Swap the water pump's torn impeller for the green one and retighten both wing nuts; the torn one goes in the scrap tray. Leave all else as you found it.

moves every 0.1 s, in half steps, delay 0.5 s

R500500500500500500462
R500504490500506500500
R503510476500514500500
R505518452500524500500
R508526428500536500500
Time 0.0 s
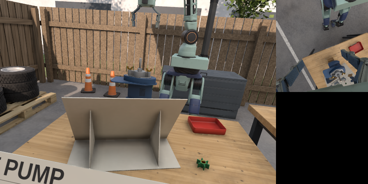C519 R510494544500600500596500471138e583416593

R508532411500544500500
R509534405500548500500
R510534403500550500500
R511536401498552501500
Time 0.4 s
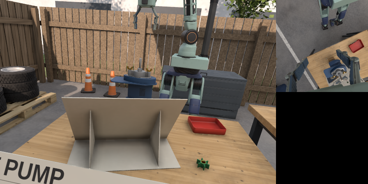C519 R510495541500600500593500464105e582416592

R510536403498552501500
R511534404498550501500
R511536404498550501500
R511536404498550501500
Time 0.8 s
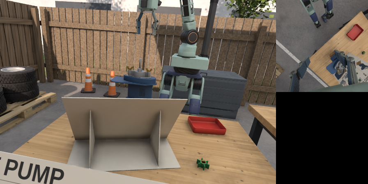C519 R512502522500600501577500436100e572419587

R510536403498552501500e472544432
R510536403498552501500
R507534407498548501500
R510532410497546502500
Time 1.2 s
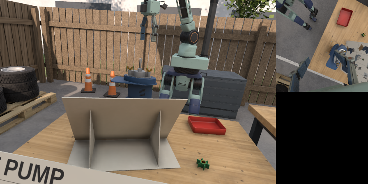C519 R514511498500600501543501410100e560427571

R508526428497538502500
R505516452497526500500
R500508473497514500500
hold
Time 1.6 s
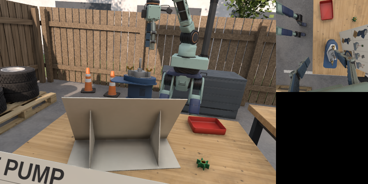C519 R516518480500600502511502401100e556435559

hold
hold
hold
hold
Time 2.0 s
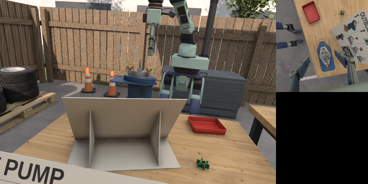C519 R518522466501600501486501401100e555445545

hold
R496518498500502500460
R493538497500504500460
R496556498500502500460
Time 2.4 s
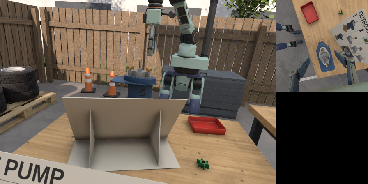C519 R517523465500600500485500401100e555446544

R499560498498500501460
R500552500498500501460
R500540500500500500460
R498532501500500500470
R500526500
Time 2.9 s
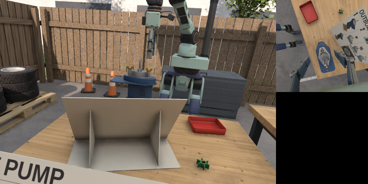C519 R517527465500600500484500401094e554447544

R500514500
hold
hold
R501500502500500500475
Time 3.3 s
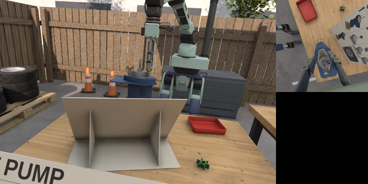C519 R517539465500600500484500401033e553449542

hold
hold
hold
hold
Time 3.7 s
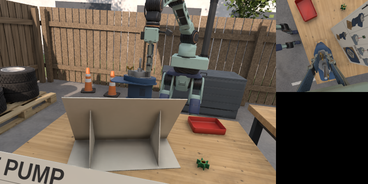C519 R516541465500600500484500401025e552450542

hold
hold
R500500500500492500500
R500500500500480500500e490504503
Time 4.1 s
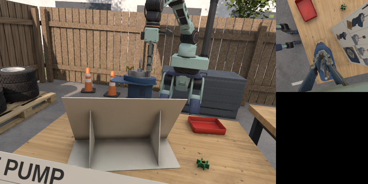C519 R517541465500600500484500401012e552449542

R500500500500462500500
R500500500500446500500
R500500500502420499500
R500498500500396500500
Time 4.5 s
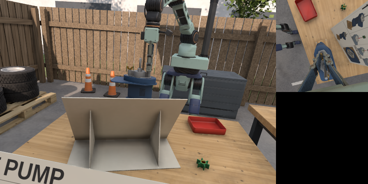C519 R517542465500600500484500401012e552450542

R500498500500386500500
R500498500500384500500e475514510
R500498500500384500500
R500498500500386500500
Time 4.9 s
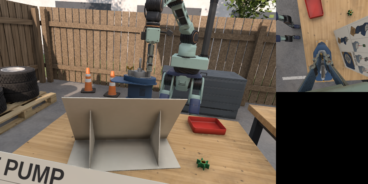C519 R517542465500600500517500402012e550451543

R500498500500384500500
R500498500500386500500
R500498500500386500500e474516508
R500498500500386500500
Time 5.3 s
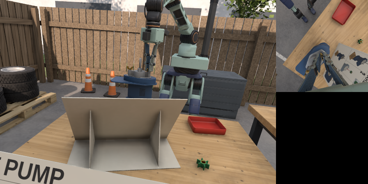C519 R517542465500600500579500439012e546452545

R499498498500384497500
R499498498500384497500
R499498498500386500500
R499498498498384501500e480516509
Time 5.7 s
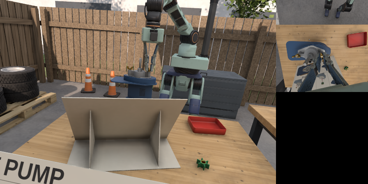C519 R517542465499600500595501531012e541455548

R499498498499386498500
R499498498499386498500
R499498498497384500500
R499498498497386500500
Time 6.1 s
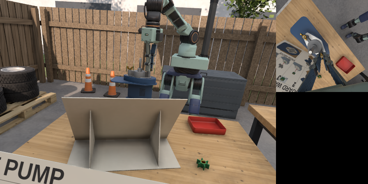C519 R517542465500600501548499587012e538458548

R499498498499384498500e483520507
R499498498499392498500
R499498498499430498500
hold
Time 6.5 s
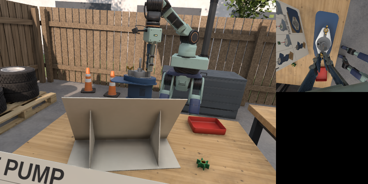C519 R517542465500600501464499593012e534462550

R499498498498496501500
hold
hold
R499498498500502500513
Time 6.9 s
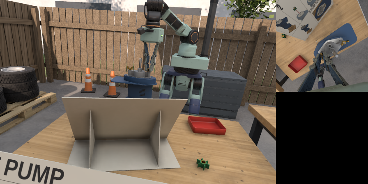C519 R517542465500600501405500530012e531466551

hold
hold
hold
R502498499500502500500
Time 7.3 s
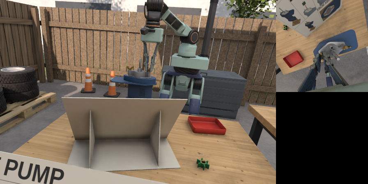C519 R517542465500600501403500525012e531466551

R501486502500516500500
R501474502500534500500
R501476502500560500500
R500484500500584500500e510486500
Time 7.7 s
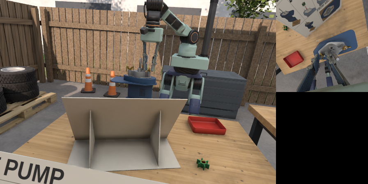C519 R516541465500600501403500526025e531466551

R500494500500600500500e509488499
R500498500500612500500
R500500500501618502500
R500502500501622502500
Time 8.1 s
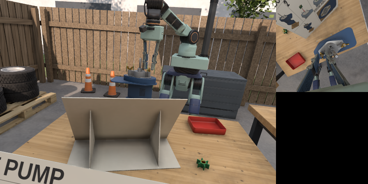C519 R517538465500600500410500543025e533463551

R500500500500620500500e515486497
R501500502500620500500
R500500500500620500500
R502500499500620500500
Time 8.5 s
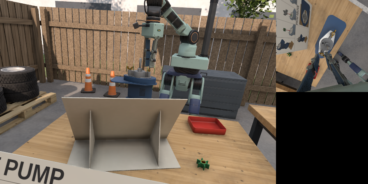C519 R516536465500600500455500589025e534460551

R500500500500620500500e517488493
R500500500500620500500
R500500500500620500500
R500500500500618500500
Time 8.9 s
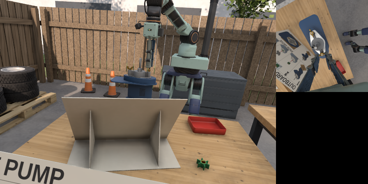C519 R517536465500600500552500586025e539456549

R500500500500618500500e516490491
R500500500500622500500
R500500500500622500500
R500500500501618502500
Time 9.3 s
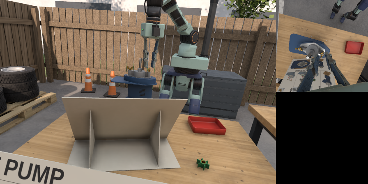C519 R517536465500600500599500512025e544453547

R500498500500618500500
R500500500500618500500e514494492
R498500501500620500500
R498500501500620500500
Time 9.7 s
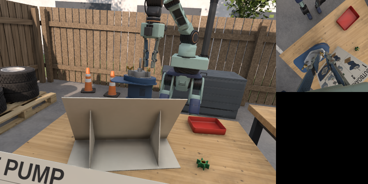C519 R517537465500600500579500438025e547451546

R502500499500620500500
R500500500500620500500
R500500500501620502500
R501500502501618502500e517498490
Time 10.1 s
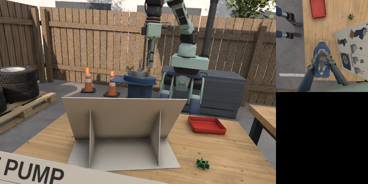C519 R517536465500600500502500400025e551449544

R500504500500606500500
R498510501500586500500
R500520500500560500500
R502528499500536500500
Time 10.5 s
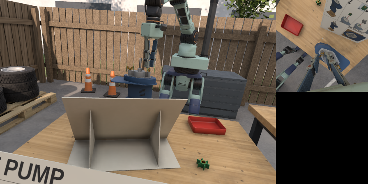C519 R517536465500600500423500436025e556448541

R498522501500518500500
hold
hold
hold
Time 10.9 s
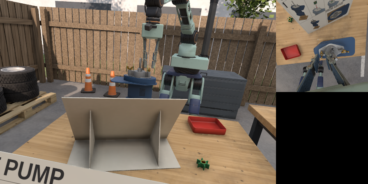C519 R516537465500600500400500509025e559448539

R500500500500500500475
hold
hold
hold
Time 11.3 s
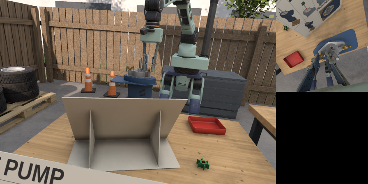C519 R516541465500600500403500526025e560449538

hold
hold
R500500500501492502500
R500500500501450502500
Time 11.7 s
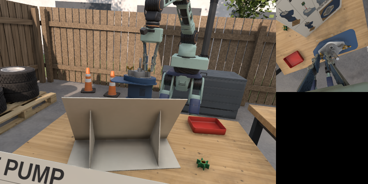C519 R517541465500600500403500526012e560449538

R500500500500406500500
R500500500500386500500
R500500500500382500500e474502516
R500500500499382498500
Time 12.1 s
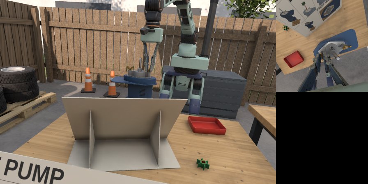C519 R517541465500600500403500526012e560449538

R500500500499380498500
R500498500500380497500
R500498500500382497500
R501498502499382498500
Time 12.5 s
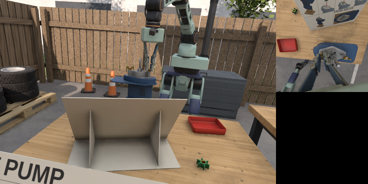C519 R517541465499600501405500468012e558449539

R501498502500380500500e473508514
R501498502500380500500
R501498502502380499500
R501498502502382499500
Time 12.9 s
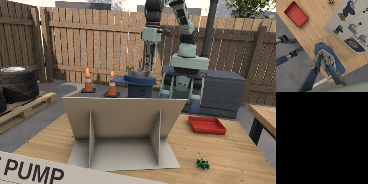C519 R516541465500600500475500403012e552450543

R501498502500380497500
R501498502500380497500e474516511
R501498502502380499500
R500498503500380500500
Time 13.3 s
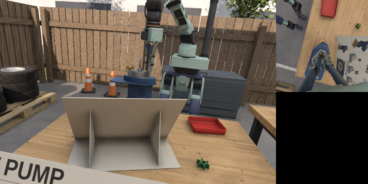C519 R516541465499600500551500414012e548451545

R500498503500382500500
R500498503500382500500e477518509
R500498503500380500500
R498498501500380500500
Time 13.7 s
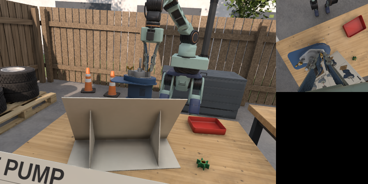C519 R517541465500600500599500485012e543454547

R498498501502382499500
R498498501500382500500
R498498501500380500500e480520507
R497498500500382500500
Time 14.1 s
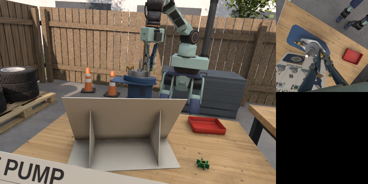C519 R517541465500600500566500575012e538458549

R497498500499382498500
R499496498499380498500
R499496498500388500500e485522506
R499496498498430501500
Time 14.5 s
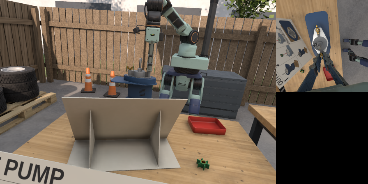C519 R517541465500600500494500600012e535460550

hold
hold
hold
R499498498500500500513
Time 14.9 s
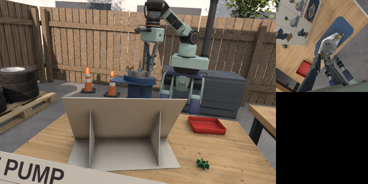C519 R517541465500600501419500558012e532464551

hold
hold
R502500499
R502492499499510498500
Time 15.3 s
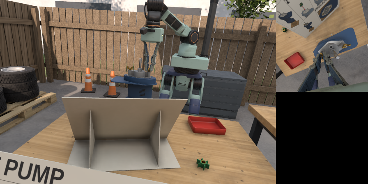C519 R517541465500600501405500531012e530467551

R502478499500524500500
R500474500500546500500
R500480500500572500500
R500490500500592500500
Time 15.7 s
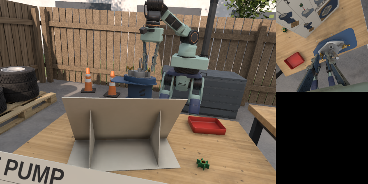C519 R516541465500600501405500531025e530467551

R501496502500608500500
R500500500500616500500e513484498
R500502500500620500500
R502500499500622500500
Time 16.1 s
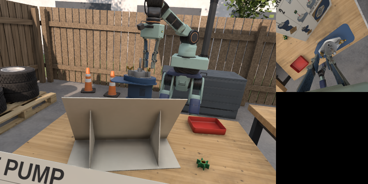C519 R516537465500600500421500561025e532463551

R502498499501620502500e515486494
R500500500500618500500
R498502501500620500500
R500500503500618500500
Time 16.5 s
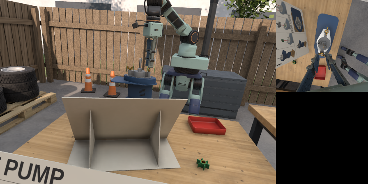C519 R516536465500600500493500600025e536459550

R500498500500620500500
R500500500500620500500
R500500500500620500500e516490491
R500500500500620500500
